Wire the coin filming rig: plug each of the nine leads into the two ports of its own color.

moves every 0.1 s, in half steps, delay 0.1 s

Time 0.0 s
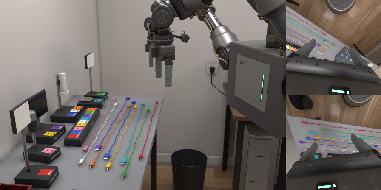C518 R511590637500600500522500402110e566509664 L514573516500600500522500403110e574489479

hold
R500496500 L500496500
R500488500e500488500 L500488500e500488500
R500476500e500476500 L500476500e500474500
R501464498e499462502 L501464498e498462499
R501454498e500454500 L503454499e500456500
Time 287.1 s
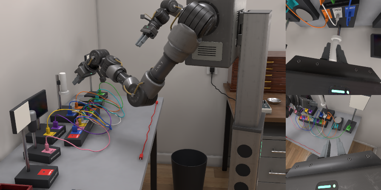C518 R490571704436571470457500590020e586544746 L412606638436567539448499415020e496600564

hold
hold
L500500500
hold
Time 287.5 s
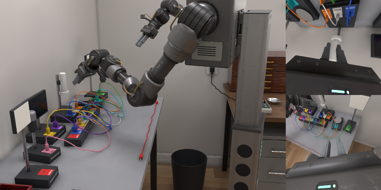C518 R489571704436571470457500590020e586544746 L412606638436567539448499415020e496600564

hold
hold
L523498509495512506512
L550496521488528512500
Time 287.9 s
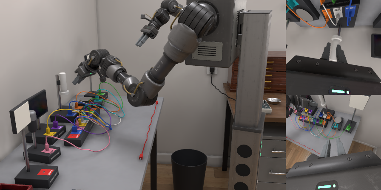C518 R489571704436571470457500590020e586544746 L412606638436567539448499415020e496600564

L583492535476550522500
L603490545469566532500
L608490547465574541500
L605492545465576545500
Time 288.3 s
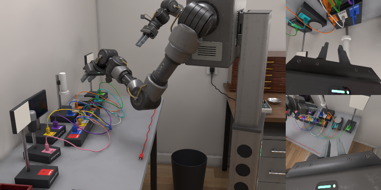C518 R490571704436571470457500590020e586544746 L429605645441564550423475441032e502604560

L597494544465578550500
L593496542467576551500
L589498540468574553500
L588498538468574558500
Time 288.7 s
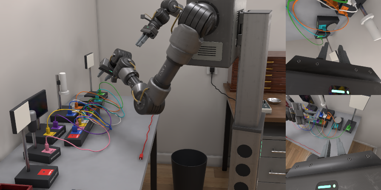C518 R489571704436571470457500590020e586544746 L446604653448559562419443487032e503606556

L587498537470574559500
L585500536472572560500
L585500536473572562500
L585502536473572565500
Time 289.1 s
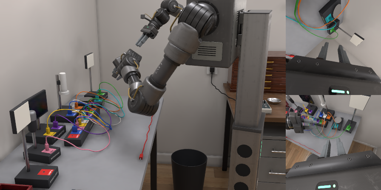C518 R489571704436571470457500590020e586544746 L463603660460555573453419535032e496603551

L585504536475570566500
L585506536477570567500
L586510534477570567500e464466520
L586514534480570566500e469468527
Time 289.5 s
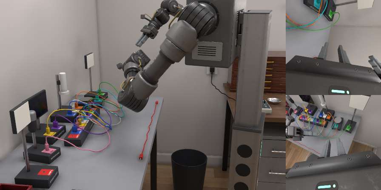C518 R489571704436571470457500590020e586544746 L480604667473553580515420558032e486597551

L587522535482570565500
L585532536485570564500
L581548539487570565500
L575564538490570564500
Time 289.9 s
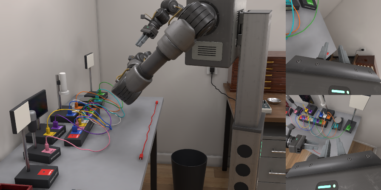C518 R489571704436571470457500590020e586544746 L497608674488554583573448545032e480590557

L566584538493570561500
L555598537497566558500
L539606534499550544500
L522598528501530527500
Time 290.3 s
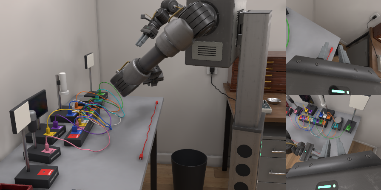C518 R489571704436571470457500590020e586544746 L512627683505557582600492500032e481586568

L513578519501514512500
L505552513
L502524505
L500508500500500500500
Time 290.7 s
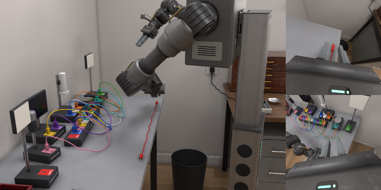C518 R489571704436571470457500590020e586544746 L514640687508557582599500490032e485588572

hold
L498500499
hold
L501504503500500500489
L505512509500502500500
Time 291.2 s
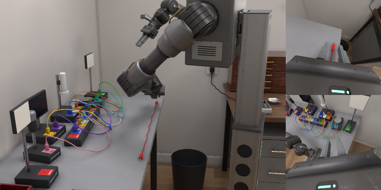C518 R489571704436571470457500590020e586544746 L514642687508557582599500490032e485588572

L508522515501504498500
L510530520501504498500
L508534520500504500500
L506534516
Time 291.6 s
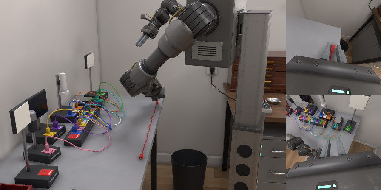C518 R489571704436571470457500590020e586544746 L516646690511557581599500487021e488589575

L505528509
L503522504
L499512502
hold
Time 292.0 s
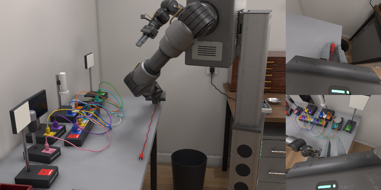C518 R489571704436571470457500590020e586544746 L516652692511557581599500487021e492590578

L500500500
hold
L501500498500500500479
hold
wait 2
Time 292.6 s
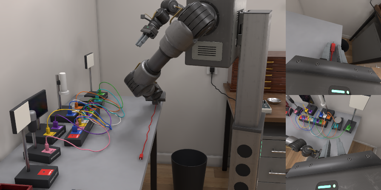C518 R489571704436571470457500590020e586544746 L516652692511557581599500487013e492590578

hold
hold
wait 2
L500476500
L498448499499498497500
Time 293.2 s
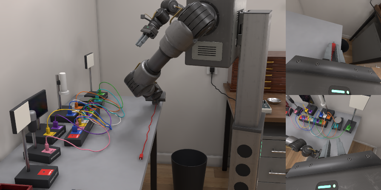C518 R489571704436571470457500590020e586544746 L516652692511557581599500487012e492590578

L494412495499490488500
L487392485501478479500
L466390459503468466500
L448408433504460460500
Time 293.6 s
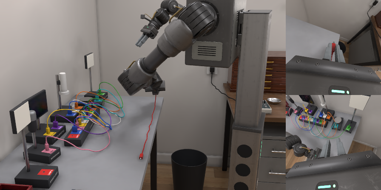C518 R489572704436571470457500590020e586544746 L515634690508556582599490497012e486587575

L432424414505454452500
L429438408507452448500
L424448404506450445500
L425456407507452444500
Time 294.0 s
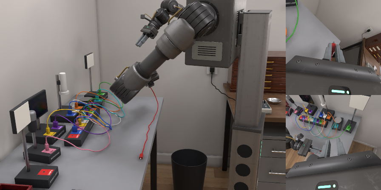C518 R489571704436571470457500590020e586544746 L499618671499551586584454529012e479590550

L429460408508450442500
L430464409509450440500
L432468410509450440500
L431472412509452440500
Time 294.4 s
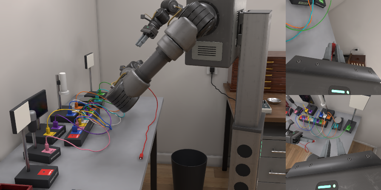C518 R489571704436571470457500590020e586544746 L485610653490549587545425548012e478591530

L432476414510450438500
L432480414510450438500
L433482413510450438500
L433484413509450440500
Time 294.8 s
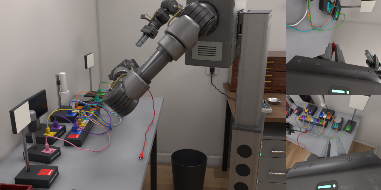C518 R489571704436571470457500590020e586544746 L472606635481549585493413549012e477587513

L434488411508448437500
L432490410508446437500
L432492410507446439500
L432496410506444441500
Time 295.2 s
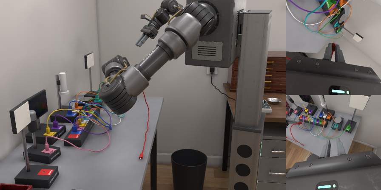C518 R489571704436571470457500590020e586544746 L460604620474554580448422535012e476580502

L431500407503442442500
L430504405504442444500
L429508402503440446500
L427510398504438449500
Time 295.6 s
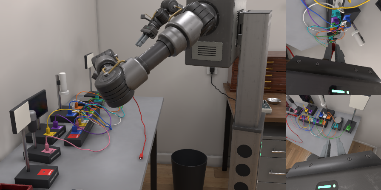C518 R489571704436571470457500590020e586544746 L444604598466564569411454500012e475567488

L426516396503436453500
L424522395502436454500
L425532393502436459500e504464469
L429546398502438463500
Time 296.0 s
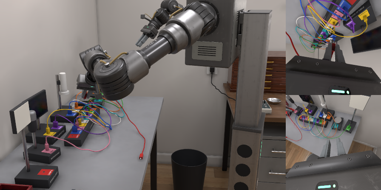C518 R489571704436571470457500590020e586544746 L429608578461575554410483459012e476559481

L441574414502440468500
L458596440503446475500
L480608468501462483500
L494600488500478491500
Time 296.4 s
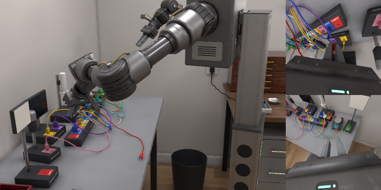C518 R489571704436571470457500590020e586544746 L420626564459582541429499430012e478563481

L501576498499490497500
L502554501
L502526501
hold
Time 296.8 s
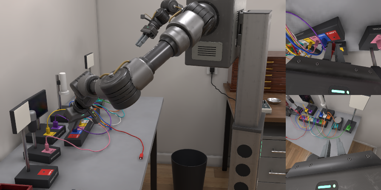C518 R489571704436571470457500590020e586544746 L420638564458582539432500427012e480569483

L500500500
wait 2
L502502501
L503506499
L503510499502498501500
L501512498
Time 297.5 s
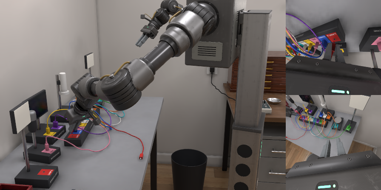C518 R489571704436571470457500590020e586544746 L420638564458582539432500427012e480570483

L501512498
L501512498
L502512501
L500514500
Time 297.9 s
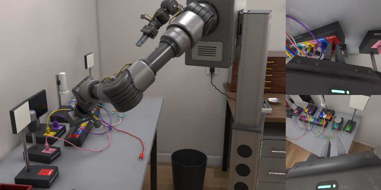C518 R489571704436571470457500590020e586544746 L421641564458582539433500426012e482571483

L500516500
L500518500
L500522500
L500524500
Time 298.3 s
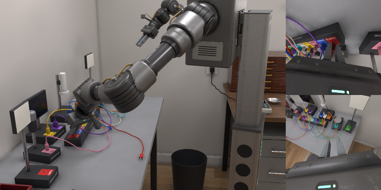C518 R490571704436571470457500590020e586544746 L421642564457581539433500426012e482572483

L500528500
L500526500
L500530500
L500536500
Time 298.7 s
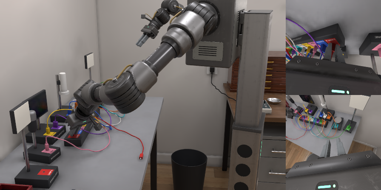C518 R490571704436571470457500590020e586544746 L421643564456581540433500426012e482572483

L500540500
L497506501499500497500
hold
L497506501497502496500
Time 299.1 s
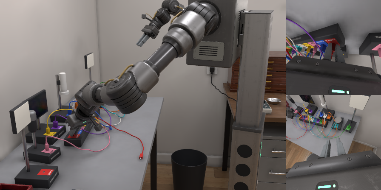C518 R491571704436571470457500590020e586544746 L420643564455580540433500426012e483573483

hold
hold
hold
L497502501
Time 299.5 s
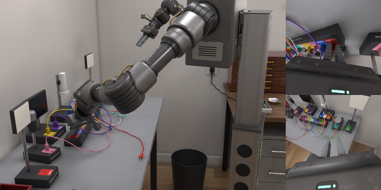C518 R490571704436571470457500590020e586544746 L420643564457581540432500426012e482572483

hold
hold
hold
L498502499500500500510
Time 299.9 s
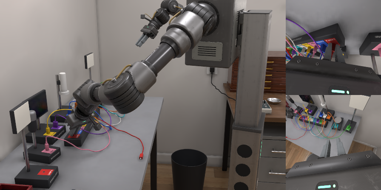C518 R490571704436571470457500590020e586544746 L420643564457581540432500426012e482572483

L498502499500500500508
hold
hold
L504496500
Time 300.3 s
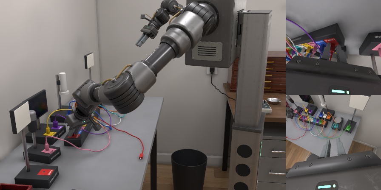C518 R489571704436571470457500590020e586544746 L420643563457581540432500426020e482572483

L512484493498500499500
L521468484
L532442471
L542420463502500501500
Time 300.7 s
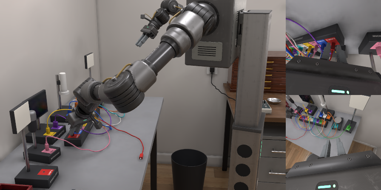C518 R489571704436571470457500590020e586544746 L422640562457582539432500426020e483570481

L541406460507500508500
L539402465514500513500
L533400472516500517500
L526404477516500517500
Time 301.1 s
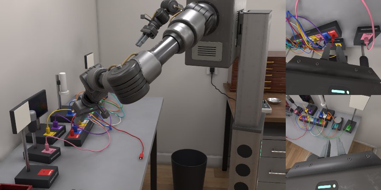C518 R489571704436571470457500590020e586544746 L430623555453578542433500426020e488558468

L518420484514500513500
L511442490509502509500
L504468495
hold
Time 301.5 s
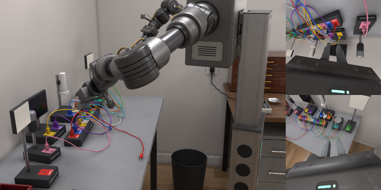C518 R490571704436571470457500590020e586544746 L435606551447569549432500426020e494544458

L499500502502500501500
hold
hold
hold
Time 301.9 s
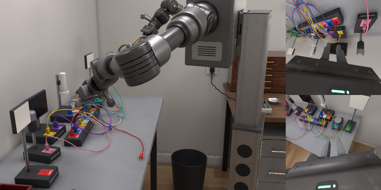C518 R489571704436571470457500590020e586544746 L434605551446568550432500426020e494544458

B500500503
B500500510
B500500520
R499500497 L500500496 B500500530
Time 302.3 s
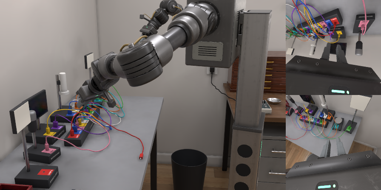C518 R487571702437571469456500590020e584544746 L435605549445568549434500425020e495544457

B500500538
B500500547
R499500497 B500500554
B500500562
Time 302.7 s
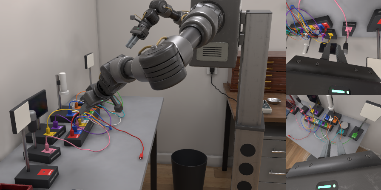C518 R472572687442571460443500582020e560544744 L442605527439568541445500417020e516543444

L501500498 B500500568
B500500573
R499498497 L502500496500498500500 B500500576
B500500579
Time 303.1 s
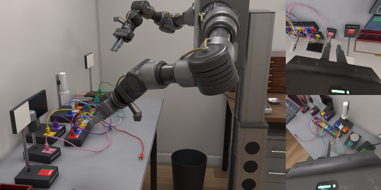C518 R454572660452571449427500568020e527544735 L459605497432568527464500407020e548543433

B500500582
B500500584
B500500583
B500500582
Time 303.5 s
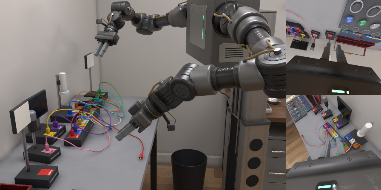C518 R441571630464571439414500551020e501544721 L481605472428568511485500401020e577543428

B500500581
B500500577
B500500572
B500500566
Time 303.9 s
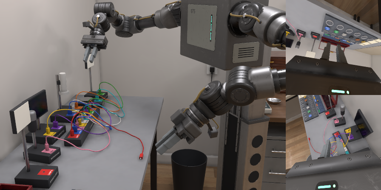C518 R435571591481571432404500528020e467544691 L514605449427568492511500401020e623543432

L499498502 B500500560
B500500554
B500500546
R501500503 L499500502 B500500537
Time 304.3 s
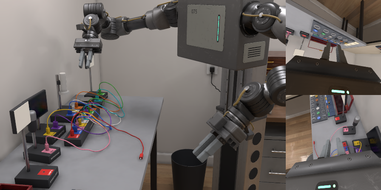C518 R437571566492571430401500512020e452544670 L538605439429568480527500404020e648543440

B500500527
R498500504 L497500501 B500500518
B500500509
R498500504 L497500501500502500500
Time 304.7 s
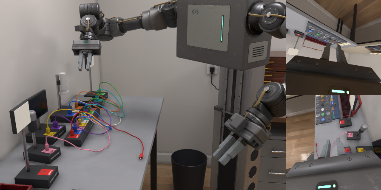C518 R438571558496571430400500506020e447544662 L546605436431568476533500406020e656544444

hold
L499500502
hold
hold
L495490502489512499500
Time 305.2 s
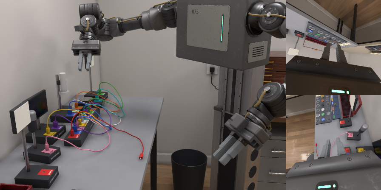C518 R438571558496571430400500506020e447544663 L546605437430568477532500405020e656544444

L488478506477528498500
L481462511458548495500
L476456513444562496500
L476454513436568496500
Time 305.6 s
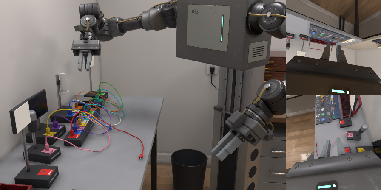C518 R438571558496571430400500506020e447544663 L543600438427565480510481402020e656542444

R503502499500500500512 L476458513433568497500
R519512493 L476460513430568498500
R541526489497500501500 L476464513430566498500
R569546480496502500500 L479466512428564497500
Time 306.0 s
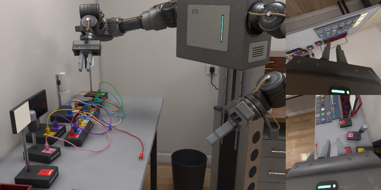C518 R441573557496571429400500506031e447546663 L538592441420559487467439428020e656541443

R593562473494502499500 L481466513427564496500
R606570469493502501500 L481466513426566498500
R606572469493504501500 L479470512427564496500
R606570469491504500500 L479472512425564495500
